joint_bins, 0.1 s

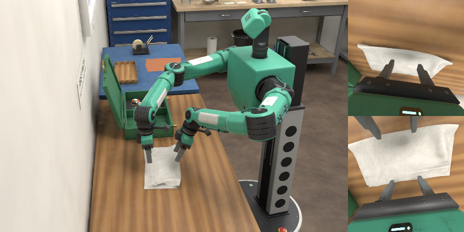R joints 92 -18 -100 41 -77 86 -112, 646 198 64, -7 1 -100, 18 98 -1, 65. L joints 110 54 -120 128 -112 61 -111, 524 219 63, 38 -9 -92, 20 98 -1, 65. Torso joints 579. Base. Camera 912 1648 1064, -22 -85 -48, -97 26 -1

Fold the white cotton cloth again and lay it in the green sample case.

125 128 126 127 127 125 128 150 123 128 127 127 121 125 129 151 128 128 128 128
